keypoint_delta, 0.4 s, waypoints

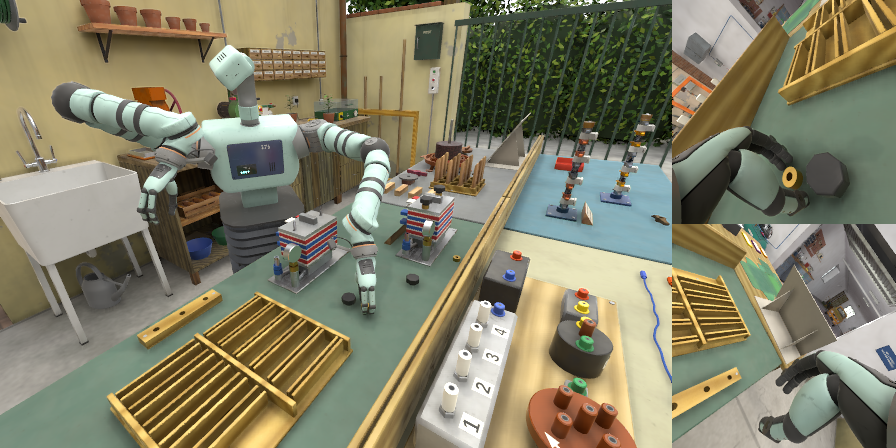R -405 284 656, -15 99 1, -34 -4 -94, 38, tips 12 14 104, 20 64 105, 5 65 105. L 56 523 617, 0 100 0, -17 0 99, 35, tips 13 -15 105, 20 -63 106, 6 -63 106. Base. Camera 537, -1 44 90, 100 3 0

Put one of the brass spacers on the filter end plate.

R500500500499500495502500504t500500500i500501500m500499500 L500500500503500481497500518t500490500i500510500m500510500 B500500500
